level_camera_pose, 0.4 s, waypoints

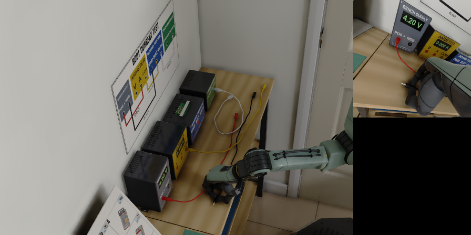R 24 1392 1019, -9 99 -11, -78 0 63, 0, tips 22 42 128, 25 66 130, 8 54 76, -13 52 68. Base. Camera 1389, -6 70 72, 100 8 0
R506848505491599489422500563000t500500500i500500500m500500500r500500500 B500500500

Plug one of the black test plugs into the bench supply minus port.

R506844505491599489423500564001t501508496i502493496
